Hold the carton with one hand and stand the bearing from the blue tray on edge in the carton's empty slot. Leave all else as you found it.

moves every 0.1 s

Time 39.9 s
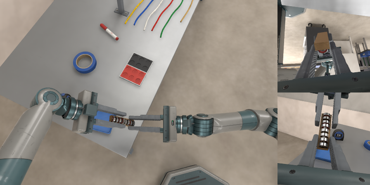C569 R492678285401509506506500600028e642692286 L489669286576565495507500600035e433599208

hold
hold
L502498499
L503495499
L504490499
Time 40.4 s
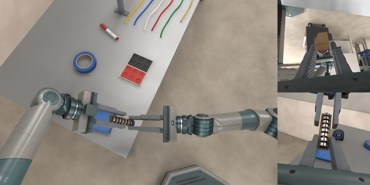C569 R492678285401509506506500600028e642692286 L489669286576565495507500600035e433599208

L502482499
R501499500 L499473499
R497502506500501498500e494499500 L490464500
R491507513499503494500e487498500 L482459500
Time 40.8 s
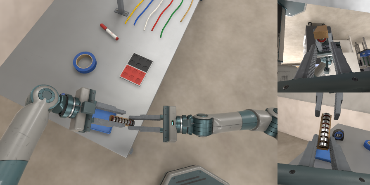C569 R492678286401509506506500600028e641692286 L489663286576565495507500600035e433596206

R482514526498505489500e475495500 L474456501
R475521536497506484500e466484506 L472456500
R470524543497507481500e459472513 L476462500
R469526546497508479500e456462517 L483471500
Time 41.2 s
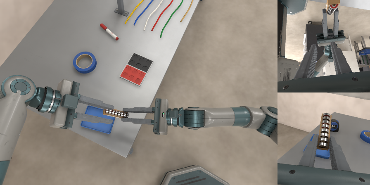C569 R486683295403522511511502599028e632688288 L480650286576565495506500600035e434592205

R470527547496508479500 L491483500
R470526548496509479500
R471526548496509479500e446446511
R471526547497509478500e440445503
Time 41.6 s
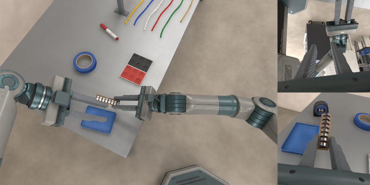C569 R474694312414547517521503598028e616674293 L476644287576565495507500600035e434591205

R472524546497508479500
R474523542497507481500
R480523534498506485500
R486523525499505489500
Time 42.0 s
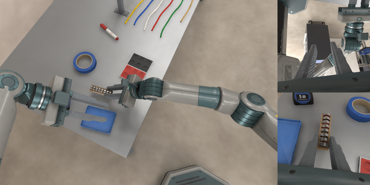C569 R465702327428566521529502596028e596658291 L476644287576565495507500600035e434591205

R493519515500504493500 L502498499
R498514507500502496515
hold
hold
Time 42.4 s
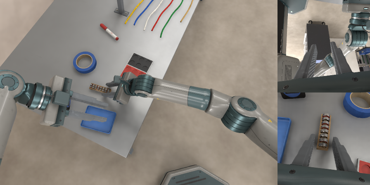C569 R463708331433571523532500595043e588655286 L476644287576565495507500600035e434591205

hold
hold
R501495499
R501490499
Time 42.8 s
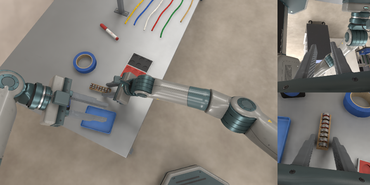C569 R463708331433571523532500595043e588656286 L476644287576565495507500600035e434591205

R503479498
R506470497
R512462496
R518457494
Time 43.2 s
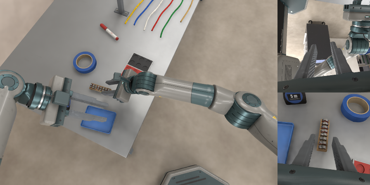C569 R464699331433571523532500595043e590652289 L476644287576565495507500600035e434591205

R520462494
R517468494
R511481495
R506489497
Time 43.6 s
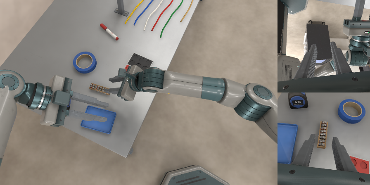C569 R469689329433571523532500595043e597648295 L476644287576565495507500600035e434591205

hold
hold
hold
hold
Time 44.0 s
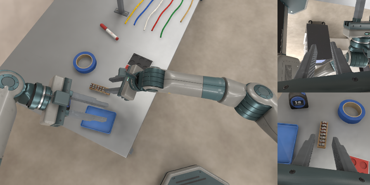C569 R469689329433571523532500595043e598648295 L476644287576565495507500600035e434591205

hold
hold
hold
hold
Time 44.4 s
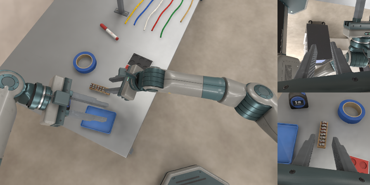C569 R469689329433571523532500595043e598648295 L476644287576565495507500600035e434591205

done
